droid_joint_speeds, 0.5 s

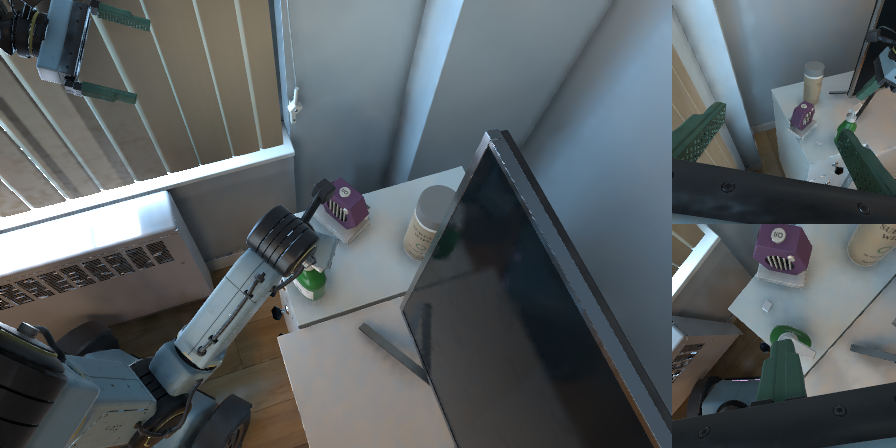R joints 3 1 20 123 11 -105 157, 391 -332 219, 40 6 -92, 14 -99 0, 0. L joints 22 7 -17 114 55 -72 136, 472 -1 397, 41 -84 -35, -91 -34 -25, 110. Torso joints 439. Camera 83 -503 1029, 40 16 -90, 44 -90 4

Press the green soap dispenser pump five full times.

[-0.09, -0.03, -0.02, -0.25, -0.01, 0.34, -0.04, 1.00, 0.00, 0.00, 0.00, 0.00, 0.00, 0.00, 0.00, 0.00, 0.000]
